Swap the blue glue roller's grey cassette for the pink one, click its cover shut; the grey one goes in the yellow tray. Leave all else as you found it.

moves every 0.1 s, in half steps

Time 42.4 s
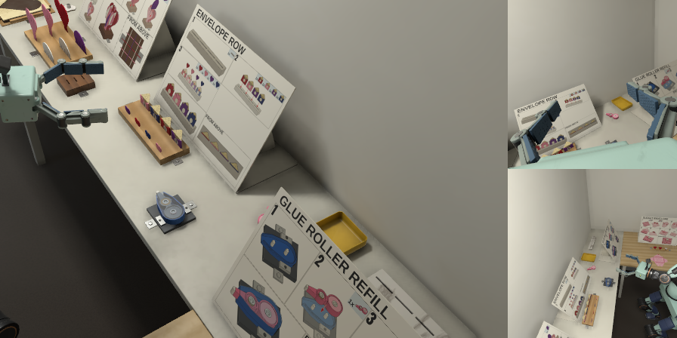C546 R440675465597507523524498403138e343624380

R500500500500500500460
R500500500500500500460
R500500500500500500460
R500500500500500500460
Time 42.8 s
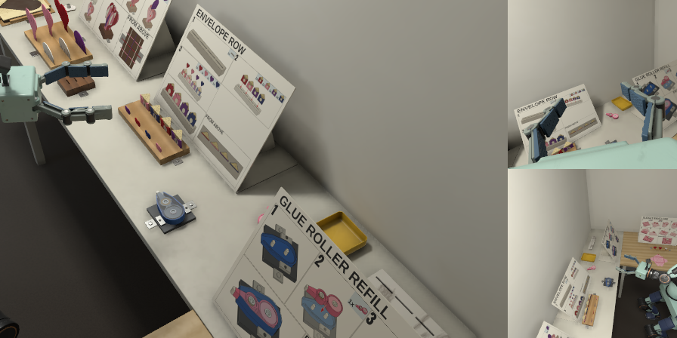C546 R440675465597507523524498403113e343624380

R500500500500500500460
R500500500500500500466
hold
hold
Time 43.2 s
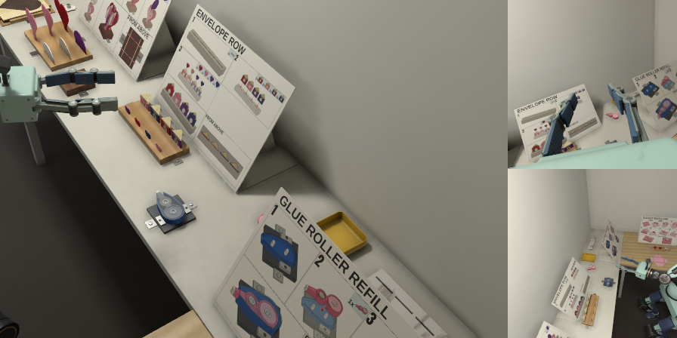C546 R440675465597507523524498403072e343624380

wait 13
R500502500
hold
R500502500500502500500
hold
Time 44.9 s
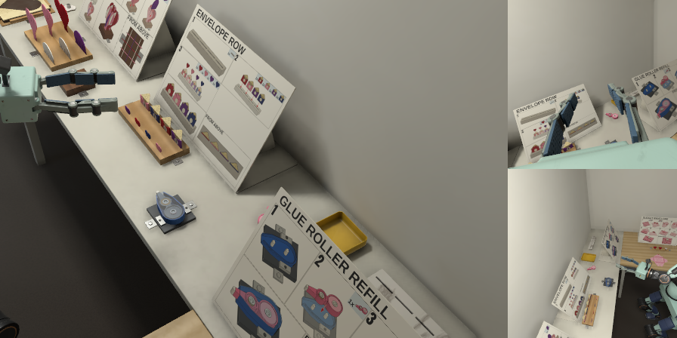C546 R440675465597507523523498403072e343623380

R502502501
hold
R500502500500500502500
R500502500
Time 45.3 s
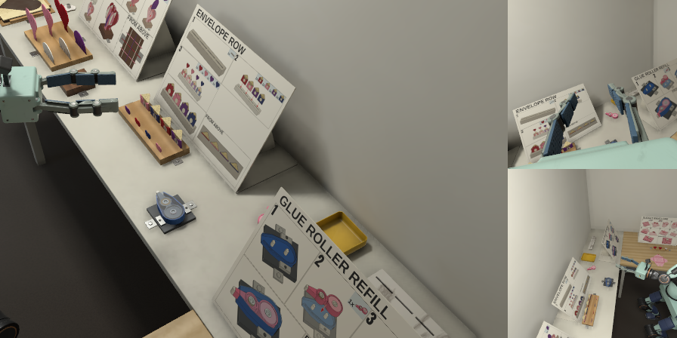C546 R440676465597507522523498403072e344623381

hold
R502502500500502500500
R500502500
hold
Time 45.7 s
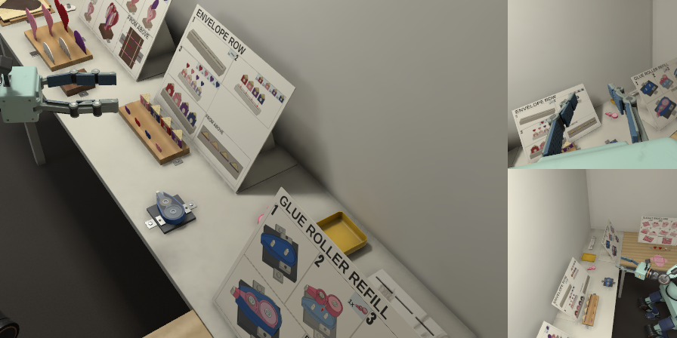C546 R440676465597507522522498402072e344623381

R500502500
R502504500
R502504500500502502500
R502506500
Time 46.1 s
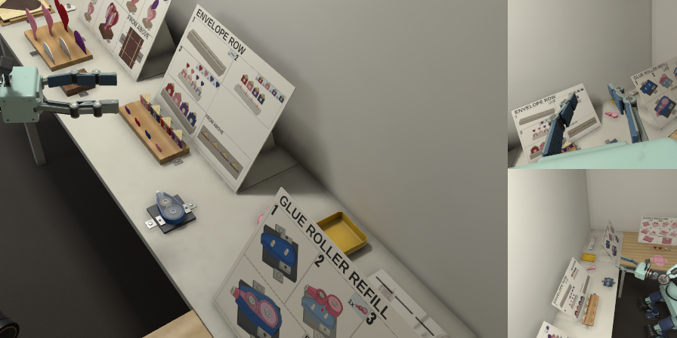C546 R440676465597508521521499402072e344623382

R502508501500502502500
R502510501499504502500
R502510501
R502510501498504500500
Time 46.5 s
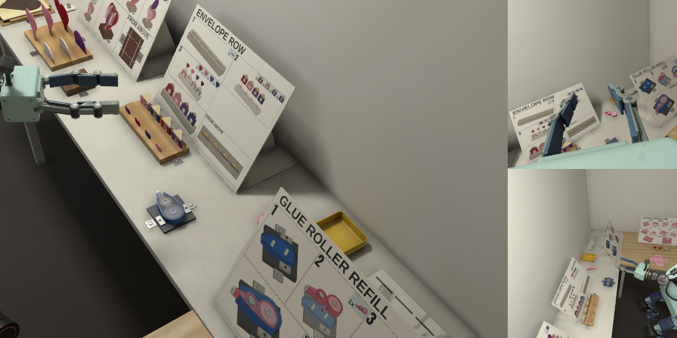C546 R441677465598508519519499402072e345623383

R504512499500504502500
R500500500500500500500
hold
R500500500500500500500
hold
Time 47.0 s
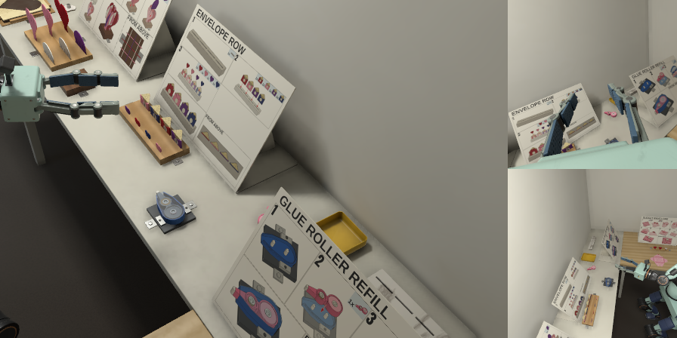C546 R441677465598508519519500402072e345623384

hold
R500500500500500500500
hold
hold
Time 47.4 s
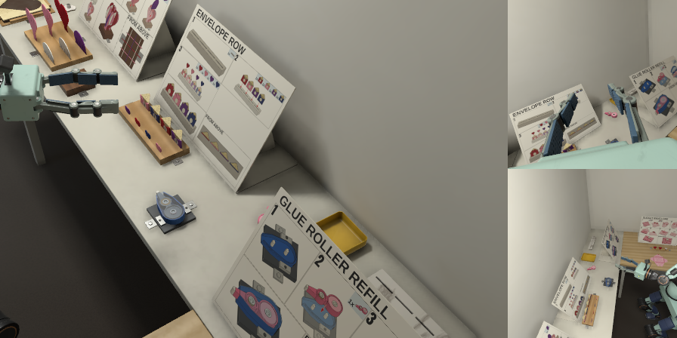C546 R441676465598508519519500402072e345623383

hold
R500504502
R500502502498498500500
R500502500
R500502498500498500500
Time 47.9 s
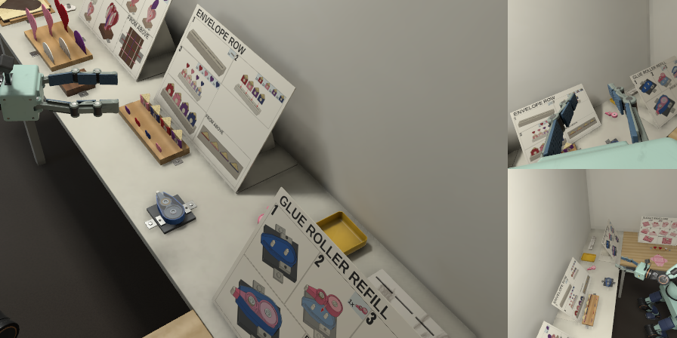C546 R441676465598508520520500402072e344623383

hold
R500500500
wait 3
R500502500
R502504500e508500500
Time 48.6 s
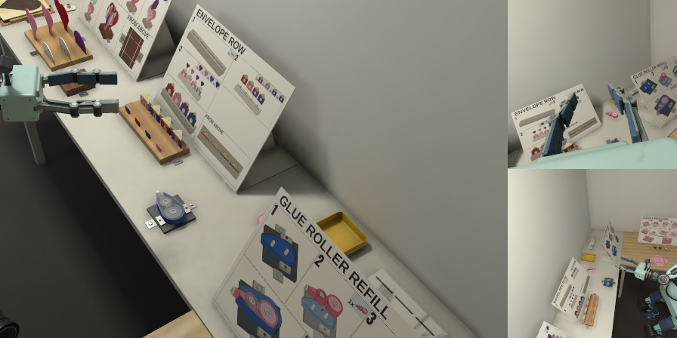C546 R441676465598508520520500402072e344623382

R504506499502502501500e517498502
R506508499503504503500e523498502
R504512501503504505500e526498506
R506514500503506505500e527498510
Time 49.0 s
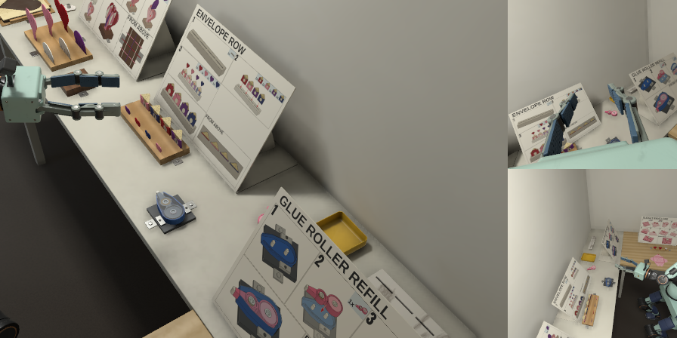C546 R441678465598510518518502402072e349623383

R507514502501506504500e528498512
R505514503500506502500e528500514
R504514501500506502500e524498515
R502512501500506502500e520498516
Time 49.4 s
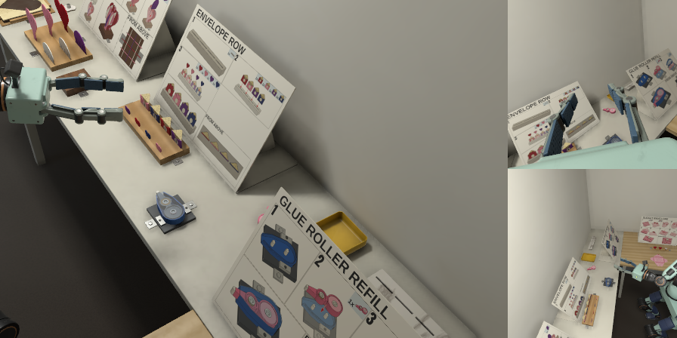C546 R443681465598512514514504401072e354622386

R502510501499506502500e518498516
R500510502499506502500e516500515
R500506500e511500512
R500504500500502500500e506500507
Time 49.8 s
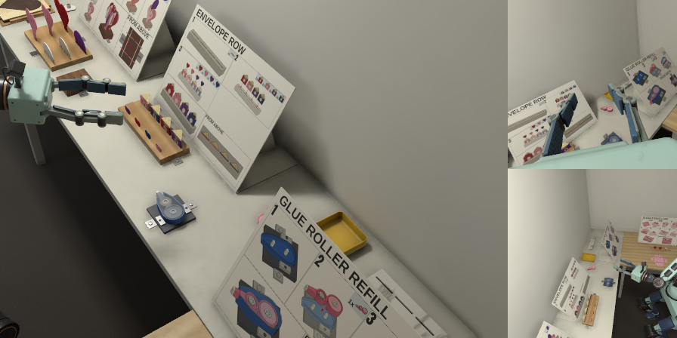C546 R443683466599513510510503401072e358622389

Re503500505
hold
hold
R506516500501508504500
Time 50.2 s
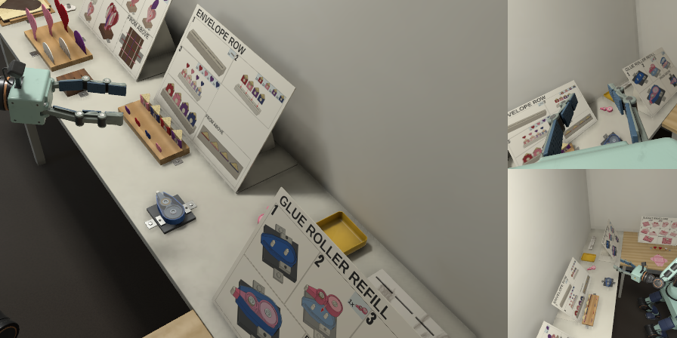C546 R443683465599513510509503400072e358622389

R511534503502516508500
R516552508503524512500
R520562505506528515500
R520566505506530517500
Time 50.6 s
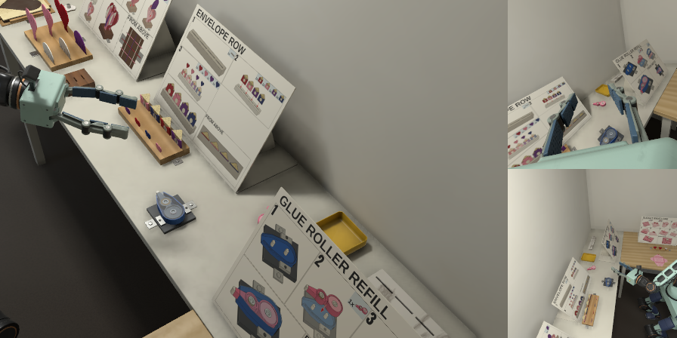C546 R447693466598521494492506400072e353622408

R520566505506530517500
R520568507506530517500
R520568507506530517500
R520566507506530517500
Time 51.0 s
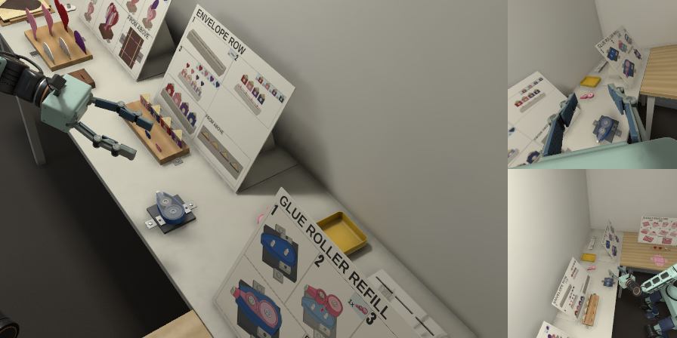C546 R451708468590533473468508406072e350628432

R520566507506530515500
R520566505506530515500
R522566505506530517500
R522566507508530516500
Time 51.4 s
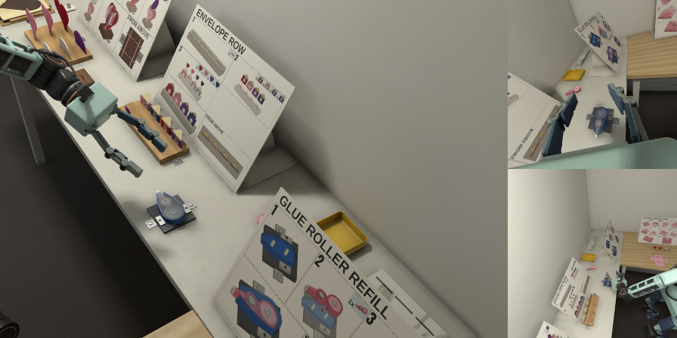C546 R456722469577544454446507416072e355638450

R520566507508530516500
R520568507506530517500
R520566507506528517500
R520562505506526515500
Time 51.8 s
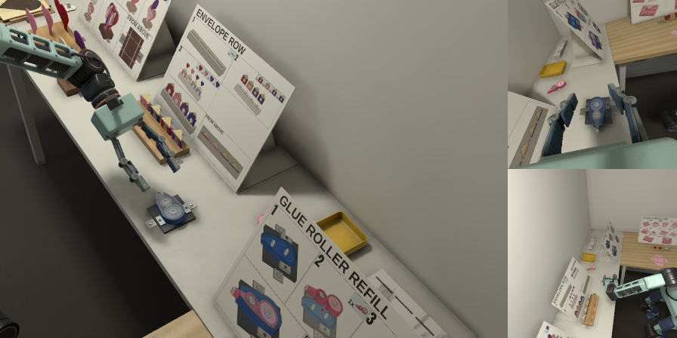C546 R460737470559555440427503431072e367650461

R517554504507524513500
R511538503506518509500
R507522502503510505500
R502510501
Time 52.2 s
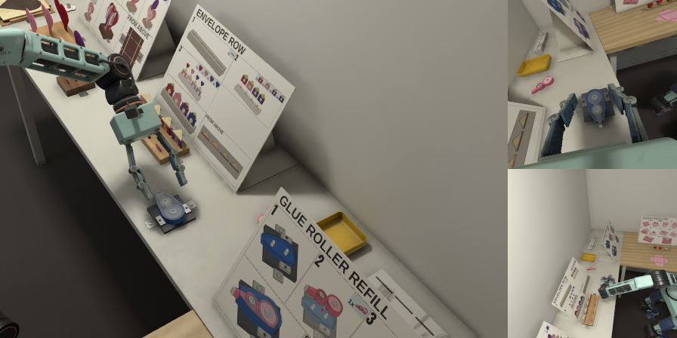C546 R463746471546560435418500442072e375658466

hold
R500500500500500500500
hold
hold
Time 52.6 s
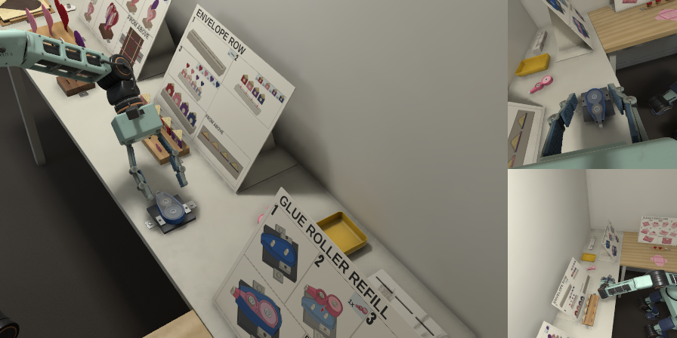C546 R463746471545561435418500443072e376658466

hold
R508512490
R516526480
R517538477e506516509
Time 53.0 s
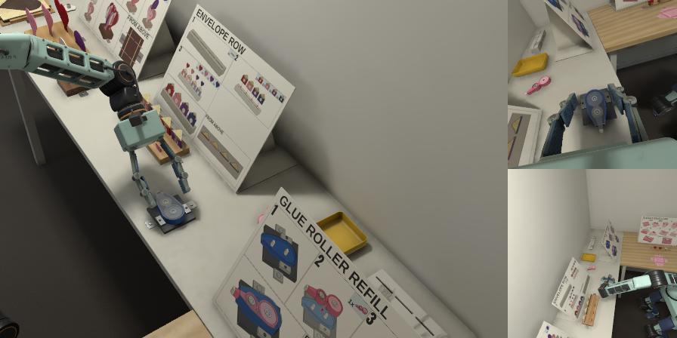C546 R465750468545561435418500443072e377659466

R512542483
R506536490
R503524495
R500512500
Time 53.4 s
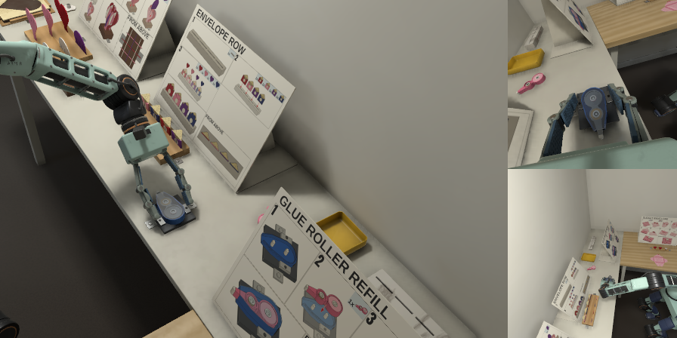C546 R466757466546561435418499442072e378663468

hold
R500500500
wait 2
R500500500500500500460
R500500500500500500460
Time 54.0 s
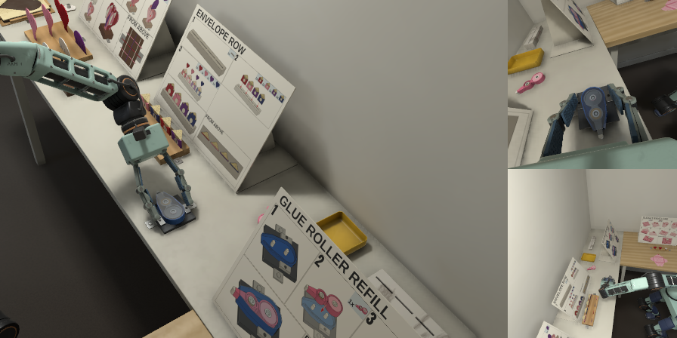C546 R466757466546561435418500442068e378663468

R500500500500500500460
R500500500500500500460
R498500499500500500460
R498500499500500500490
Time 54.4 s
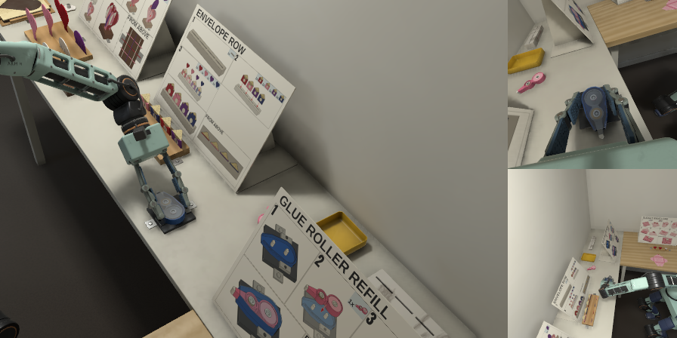C546 R467757467546561435418500442053e378663468

R498498499500500500490
R498492499500500500490
R498486499
R500486500
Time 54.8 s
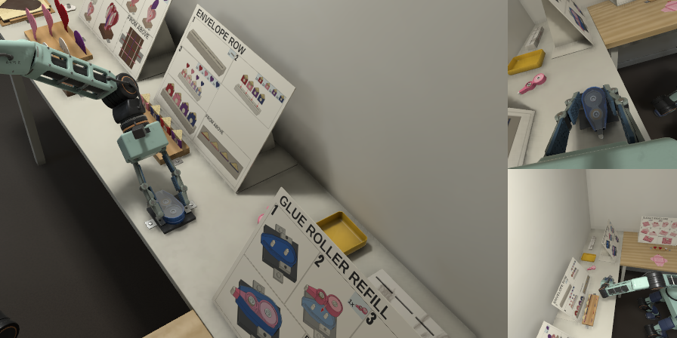C546 R466755466546561435418500442052e378662468

R500482500
R500476500
R495472505500498500500
R487470516500492500500
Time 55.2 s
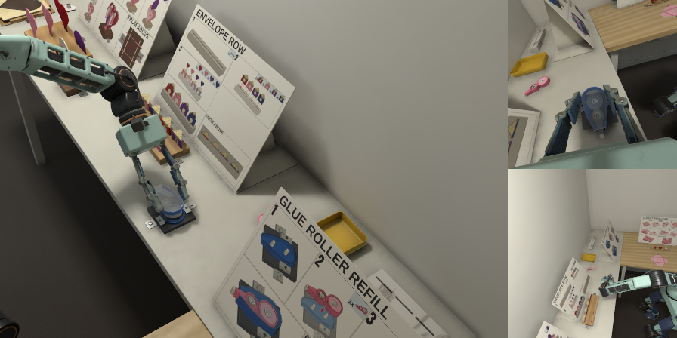C546 R466750467547561436419500441052e377659466

R471468532500484500500
R455468550500476500500
R443482562498470500500
R440506565498468500500
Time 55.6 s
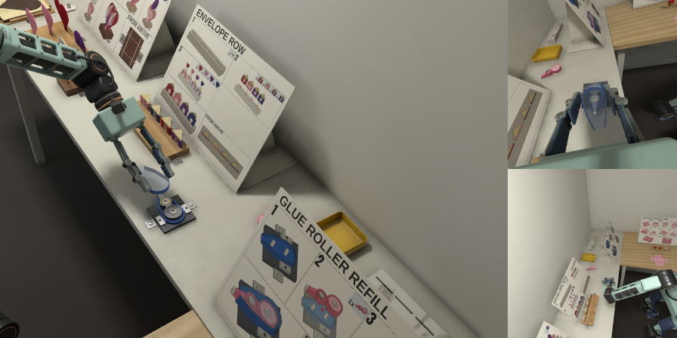C546 R456745478558561446432499427052e368652464

R445532561500468500500
R450548556500470500500
R459556543500476500500
R474556527500484500500
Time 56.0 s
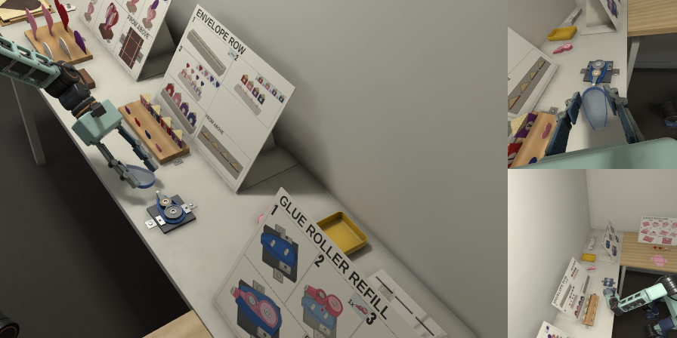C546 R446755489568560458448499415052e359653466

R487544514502492501500
R495530505502496501500
R499518502
hold
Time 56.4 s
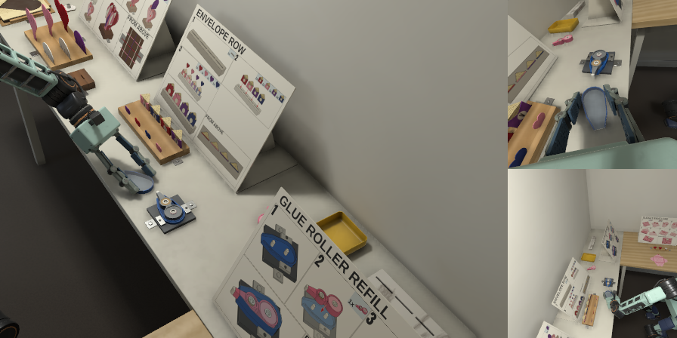C546 R445761490569561460450500413052e358656469

R500504500
hold
hold
R500504500500500500517
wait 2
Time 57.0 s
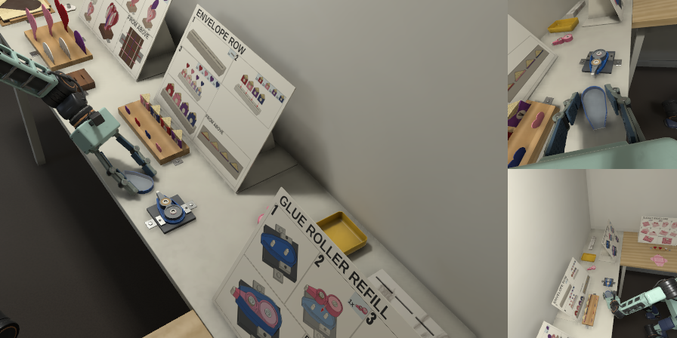C546 R445761490569561460450499413064e358657469

hold
hold
hold
R502492500
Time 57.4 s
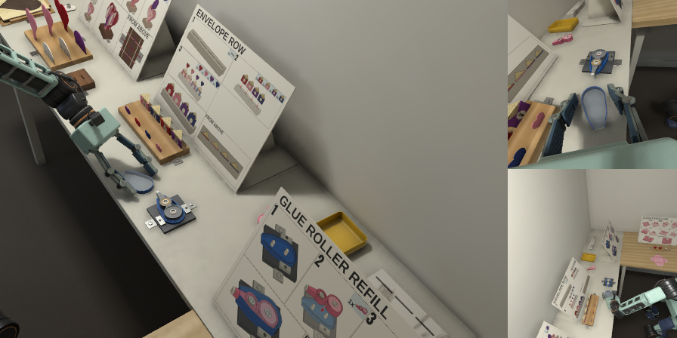C546 R445761490569561460450500413070e358657469

R503476497500502500500
R513468484500508500500
R529470468500516500500
R546480451500524500500
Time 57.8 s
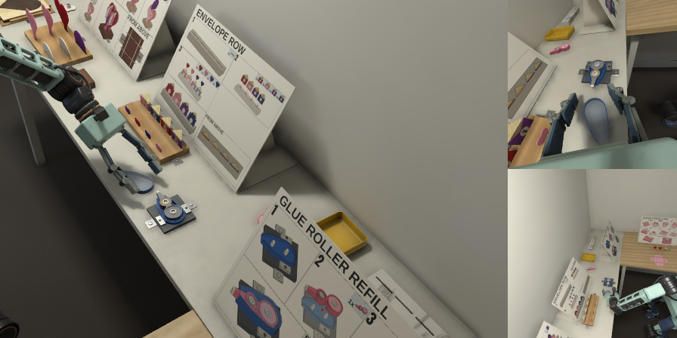C546 R449755485565561455443500418070e360654467

R555488441500532500500
R558494436500534500500e549520506
R560496435500534500500e551524506
R554498443500530500500
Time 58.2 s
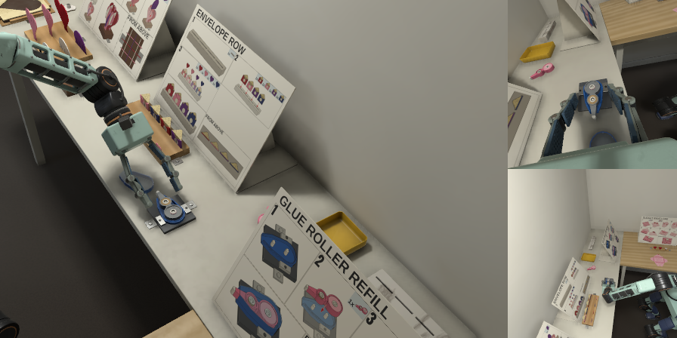C546 R462753472552561440424500435070e371658467

R540508455500524500500
R524512471500514500500
R512514489500506500500
R503512497
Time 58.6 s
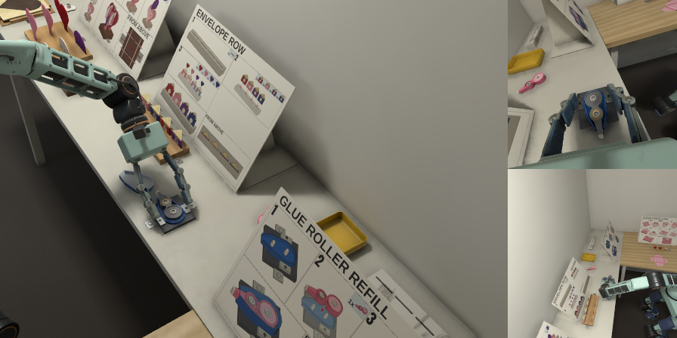C546 R466756467545561435418499442070e378662468

R500508500
hold
hold
hold
hold
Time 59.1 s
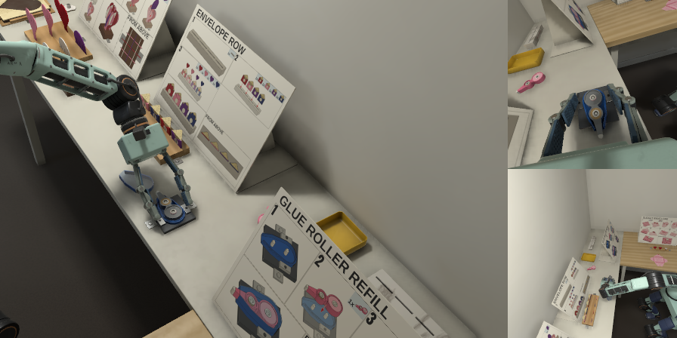C546 R466757466546561435419500442070e378662468

R500500500500500500460
R500500500500500500460
R500500500500500500460
R500500500500500500460
